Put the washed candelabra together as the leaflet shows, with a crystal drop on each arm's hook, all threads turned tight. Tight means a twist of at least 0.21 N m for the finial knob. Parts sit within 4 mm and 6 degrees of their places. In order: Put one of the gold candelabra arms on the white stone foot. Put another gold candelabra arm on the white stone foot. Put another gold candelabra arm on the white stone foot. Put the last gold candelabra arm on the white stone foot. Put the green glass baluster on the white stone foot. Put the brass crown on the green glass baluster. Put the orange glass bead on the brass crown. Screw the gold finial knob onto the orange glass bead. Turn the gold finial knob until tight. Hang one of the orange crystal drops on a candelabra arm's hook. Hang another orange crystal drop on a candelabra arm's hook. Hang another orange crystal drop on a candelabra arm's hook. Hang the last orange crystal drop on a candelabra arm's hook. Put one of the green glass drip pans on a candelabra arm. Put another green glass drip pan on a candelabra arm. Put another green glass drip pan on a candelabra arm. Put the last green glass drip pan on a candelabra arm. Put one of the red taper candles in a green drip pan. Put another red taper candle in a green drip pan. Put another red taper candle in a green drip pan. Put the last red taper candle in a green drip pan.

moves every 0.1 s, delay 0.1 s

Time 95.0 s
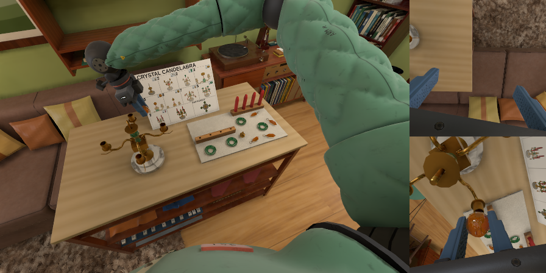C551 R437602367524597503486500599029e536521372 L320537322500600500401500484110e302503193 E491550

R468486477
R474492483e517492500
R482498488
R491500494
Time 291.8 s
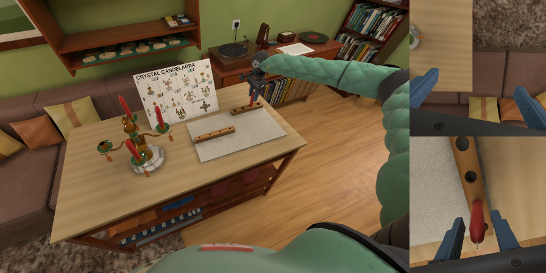C551 R563651444501600500466500594039e629565344 L319537322500600500401500484110e300504193 E491550

R498508499
hold
hold
R498500499500500500460
hold
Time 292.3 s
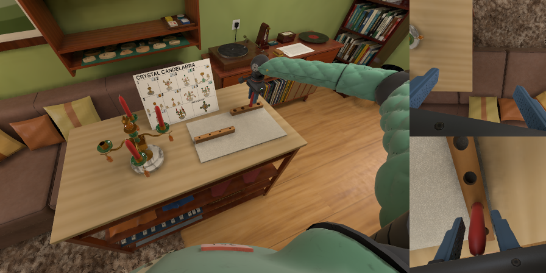C551 R563654444501600500466500594039e629567345 L319537322500600500401500484110e300504193 E491550

hold
hold
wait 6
R498499498
hold
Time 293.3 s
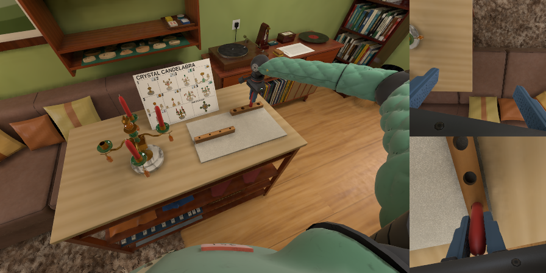C551 R563654444501600500466500594018e629567345 L319537322500600500401500484110e300504193 E491550

hold
hold
R498490499
R498480499
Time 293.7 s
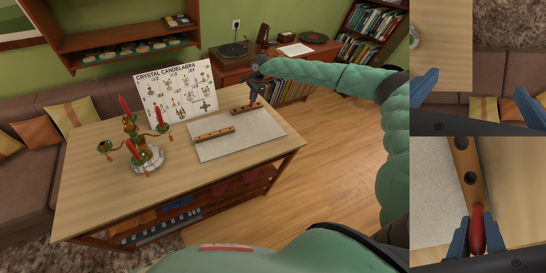C551 R564652444501600500466500594018e629566344 L319537322500600500401500484110e300504193 E491550

R498474499
R495474498499500500500e508495494
R488477495
R478481492
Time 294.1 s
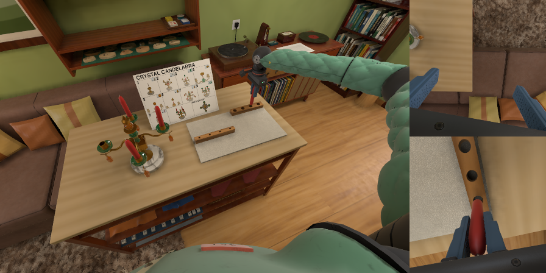C551 R562642444501600500467500594018e630562344 L319537322500600500401500484110e300504193 E491550

R464483487
R454482484
R449481483
R448481482500499500500
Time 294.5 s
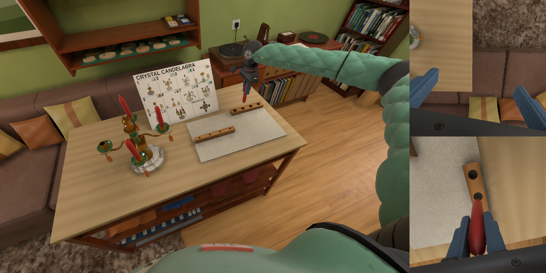C551 R548635439501600500467500594018e627560347 L319537322500600500401500484110e300504193 E491550

R446480481e495497504
R447480482e492497506
R448480483
R447481481499499499500
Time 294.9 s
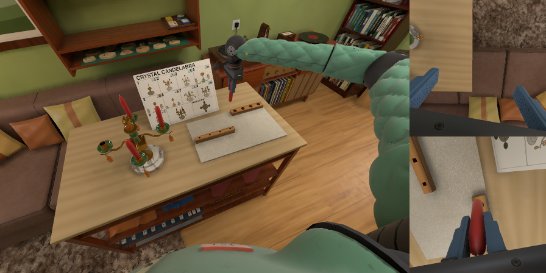C551 R524626430501600500466500594018e616557355 L319537322500600500401500484110e300504193 E491550

R448481481
R449480481
R448480480
R449480480500499500500e497495502
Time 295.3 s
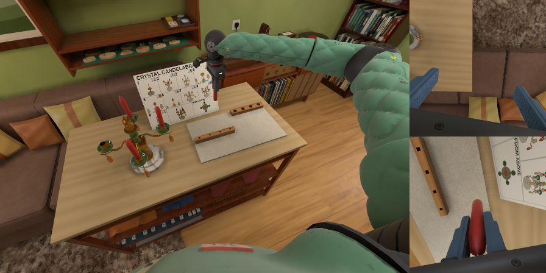C551 R503617422502600500465501594018e603555362 L319537322500600500401500484110e300504193 E491550

R449481479
R449481479
R449481478
R451482478
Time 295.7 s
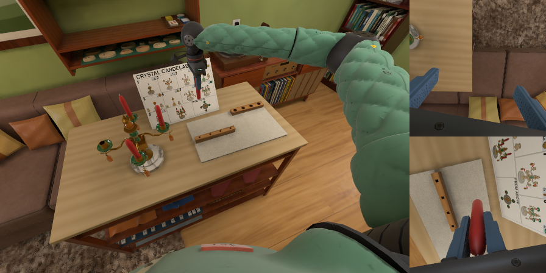C551 R483608414502600500464501593018e589550368 L319536322500600500401500484110e301503193 E491550

R451483476500499500500
R450483475
R450484475
R451484474
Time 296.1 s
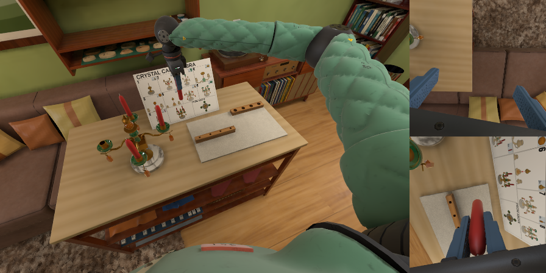C551 R465601405502600500464501593018e577548372 L319536322500600500401500484110e301503193 E491550

R451486472500499500500
R452488472e495496501
R451488470e494494501 Le512457514
R452489469
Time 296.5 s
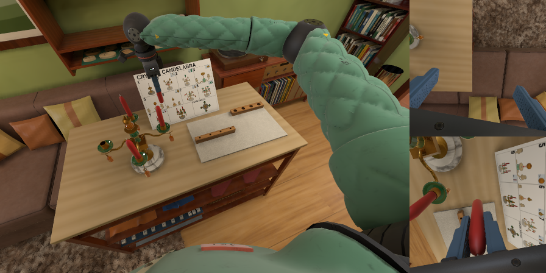C551 R445597393503600500463501593018e560547375 L320537322500600500401500484110e301504193 E491550

R453492467500500500500
R454492467
R456495466500499499500
R456497464
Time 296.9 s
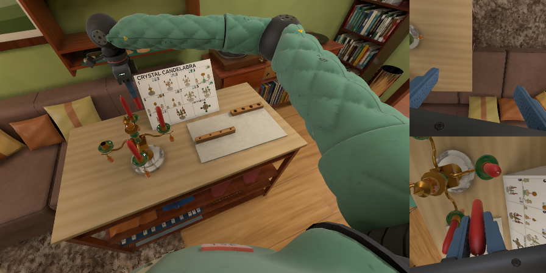C551 R424592378503600501462501593018e537543375 L320537322500600500401500484110e302503193 E491550

R456499462
R460502462
R462506461
R465508462500499500500
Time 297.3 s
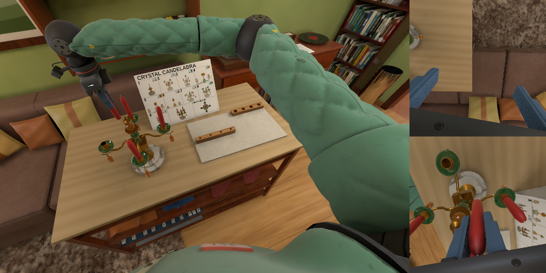C551 R408593362504600501462501592018e519543373 L320537322500600500401500484110e302503193 E491550

R468511463
R472513466
R480514474
R487512483
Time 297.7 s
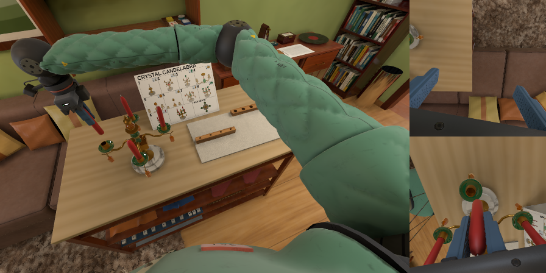C551 R397597349504600501461501592018e509545370 L320537322500600500401500484110e302503193 E491550

R493508491
hold
hold
R499501500
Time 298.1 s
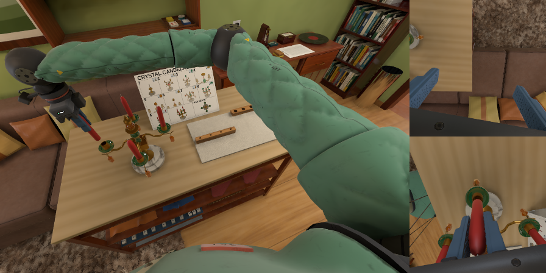C551 R395599346504600501461501592018e505547369 L320537322500600500401500484110e302503193 E491550

hold
hold
hold
R499502501
hold
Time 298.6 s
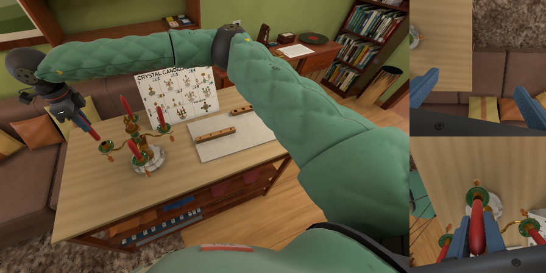C551 R395599346504600501461501592018e505547369 L320537322500600500401500484110e302503193 E491550

hold
hold
hold
R499511499501500499500
R500520499
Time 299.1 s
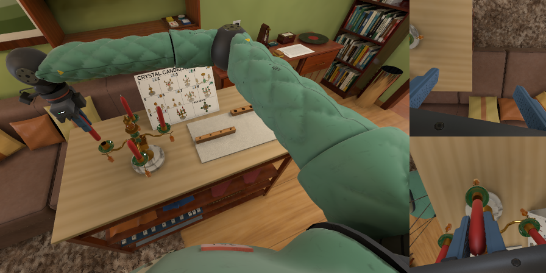C551 R395599346503600501461501592018e505547369 L320537322500600500401500484110e302503193 E491550

R500521500501500499500
R500516501
R499511500
R499509500
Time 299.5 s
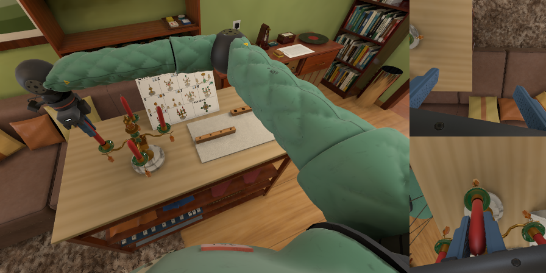C551 R396606346505600502461500592018e505551369 L320537322500600500401500484110e302503193 E491550

R499506500
hold
R498502500
hold
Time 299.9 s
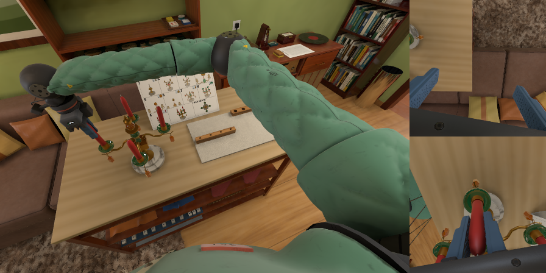C551 R396609346505600502461500592018e506552369 L320537322500600500401500484110e302503193 E491550

R498502500
R498506500
R499511500
R499513500
R499511500500500500517
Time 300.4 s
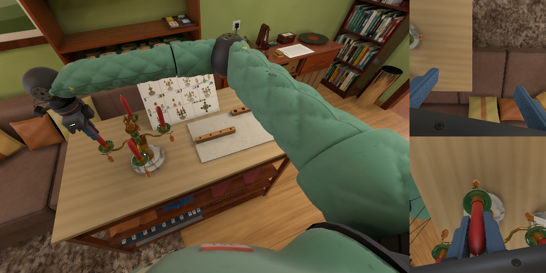C551 R396611346505600502461500592018e505553369 L320537322500600500401500484110e302503193 E491550

R498507500
hold
hold
R499501501
hold
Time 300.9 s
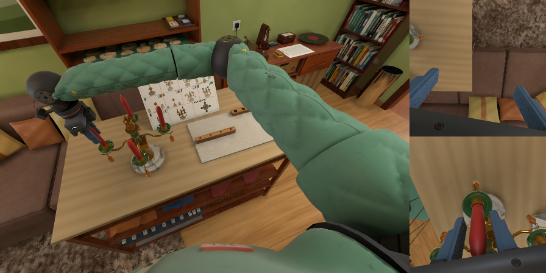C551 R396613346505600502461500592035e506554369 L320537322500600500401500484110e302503193 E491550

hold
hold
R498490500
R497478499
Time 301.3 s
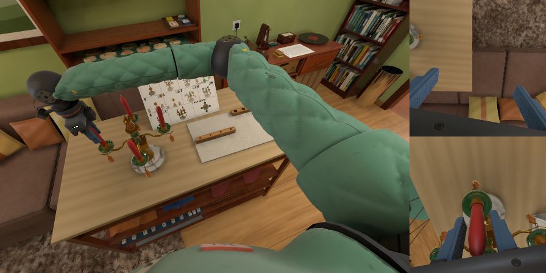C551 R396612346505600502461500592035e506553369 L320537322500600500401500484110e302503193 E491550

R496469499
R497468499
R498468500
R500472499
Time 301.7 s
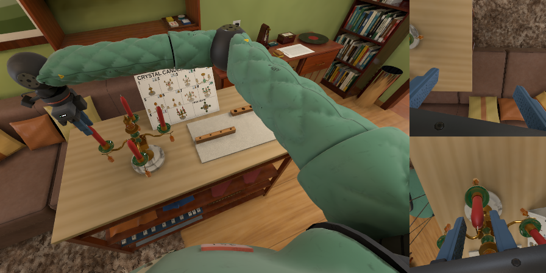C551 R396598346505600502461500592035e505546369 L320537322500600500401500484110e302503193 E491550

R512476499 Le511468515
R525480499499500500500
R540483499
R549484498499500501500
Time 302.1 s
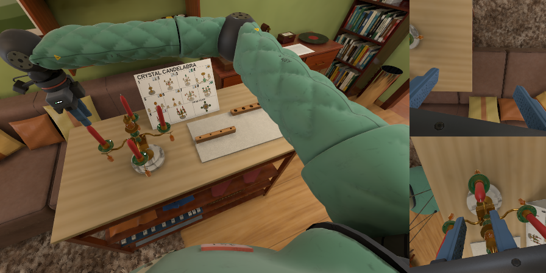C551 R406588345504600502461500592035e515540372 L320536322500600500401500484110e302503193 E491550

R553487497
R553489497
R552491497500500500500
R553491497499500500500
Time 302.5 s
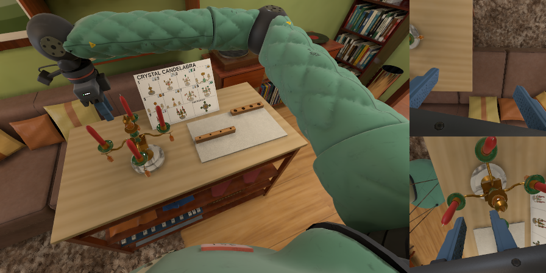C551 R425583344503600502461500592035e530538374 L320536322500600500401500484110e301503193 E491550

R553492497499500500500
R554492497499500500500e602501494
R554492497e605501490
R554491497499500500500
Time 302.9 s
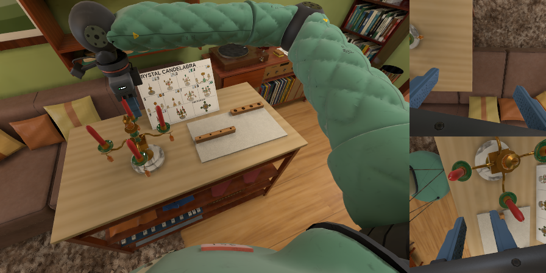C551 R449579343501600501461499592035e553537375 L320537322500600500401500484110e301504193 E491550

R553492497499500500500
R553493497499500500500
R548492497499500500500
R542492498
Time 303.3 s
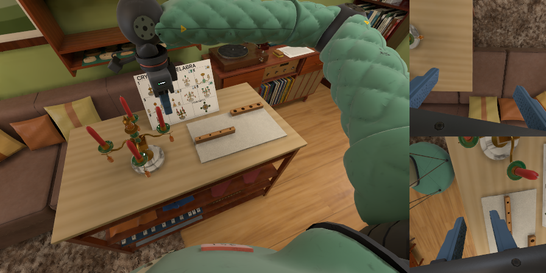C551 R474575342500600500461500592035e581537370 L319537322500600500401500484110e300504193 E491550

R533494499
R523496499e579507469
R511498499
hold
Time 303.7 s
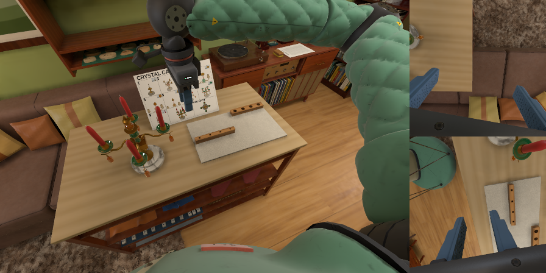C551 R485572342500600500461500592035e593534366 L319537322500600500401500484110e300504193 E491550

hold
hold
hold
hold
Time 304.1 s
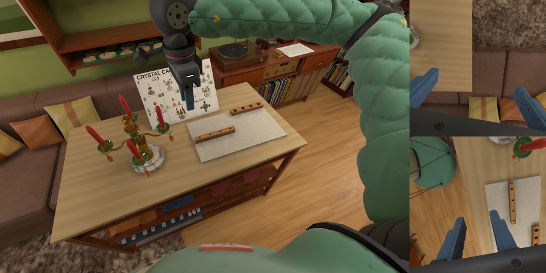C551 R485572342501600500461500592035e593534366 L319537322500600500401500484110e301504193 E491550

hold
R498500501
hold
hold
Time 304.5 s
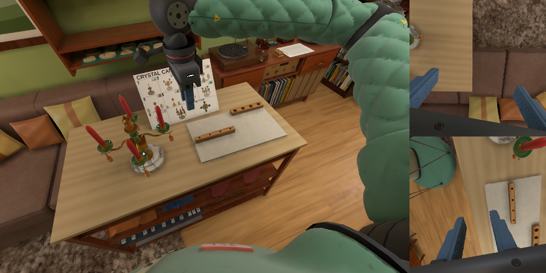C551 R485572342501600500461500592035e593534366 L319536322500600500401500484110e301504193 E491550

R498501500
hold
hold
hold
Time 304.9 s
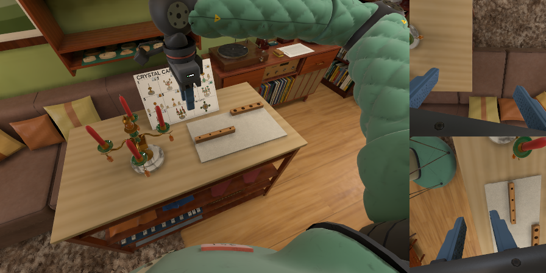C551 R485572342501600500461500592035e593534366 L319537322500600500401500484110e301504193 E491550

hold
hold
hold
hold
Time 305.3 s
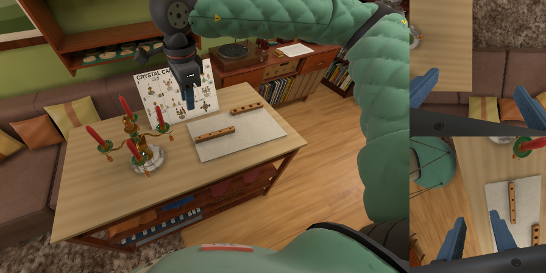C551 R485572342501600500461500592035e593534366 L319536322500600500401500484110e301504193 E491550

done
